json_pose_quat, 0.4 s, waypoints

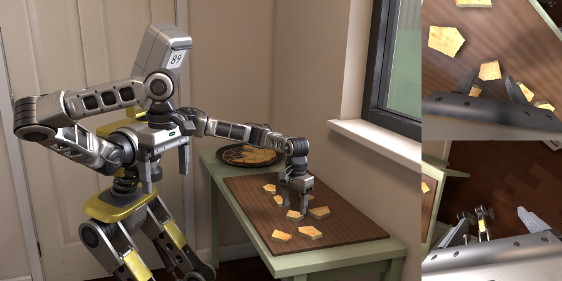R 358 -345 317, 0 0 -100, -13 -99 0, 110. L 515 147 52, 0 0 -100, -92 40 0, 64. Base. Camera 815 -973 650, -46 84 -31, 88 47 -2
{"right": {"position": [0.358, -0.345, 0.317], "rotation": [0.001, -0.998, 0.063, 0.001], "gripper": 0.110}, "left": {"position": [0.515, 0.147, 0.052], "rotation": [0.002, -0.547, 0.837, 0.000], "gripper": 0.064}, "base": [0.000, 0.000, 0.000]}

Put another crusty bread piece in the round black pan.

{"right": {"rotation": [0.003, -0.998, 0.055, 0.000]}, "left": {"position": [0.515, 0.148, 0.036], "rotation": [0.001, -0.550, 0.835, 0.001]}}
